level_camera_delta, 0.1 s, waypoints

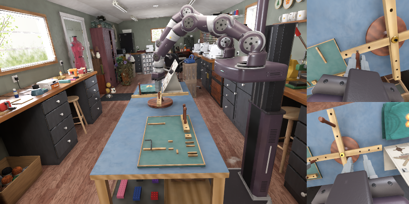R 14 251 1374, -16 99 1, 6 0 100, 32. L 9 322 1132, -8 100 5, 53 0 85, 15. Base. Camera 484, -3 34 94, 100 7 0

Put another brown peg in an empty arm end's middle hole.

R499499499 L499509500501499500486 B500500500
